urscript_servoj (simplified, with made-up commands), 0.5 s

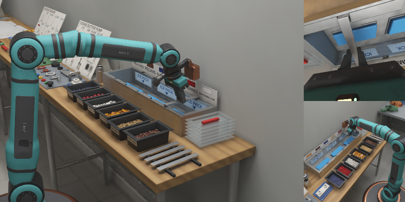R joints -43 2 100 6 59 -19, 551 488 109, 17 29 -94, -86 51 0, 19. Camera 1153 -1058 782, -40 83 -38, 90 43 -1
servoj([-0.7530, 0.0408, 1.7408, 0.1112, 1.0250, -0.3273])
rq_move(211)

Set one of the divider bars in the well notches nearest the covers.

servoj([-0.7538, 0.0437, 1.7549, 0.1121, 1.0074, -0.3287])
rq_move(231)
